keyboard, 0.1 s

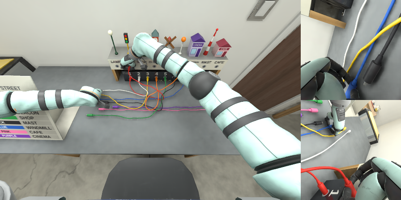R -123 385 466, 0 94 33, -100 0 0, 2, tips 16 27 90, 16 47 91, 6 38 52. L -316 502 335, -42 91 0, 1 0 -100, 4, tips 14 -26 90, 15 -48 91, 6 -37 62. Base. Head 0 46. Camera 501, 0 83 55, 100 0 0

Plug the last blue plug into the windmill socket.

R> w2 x2 L> x4 thumb 0 -3 -3 index 1 3 -3 middle 0 0 -1
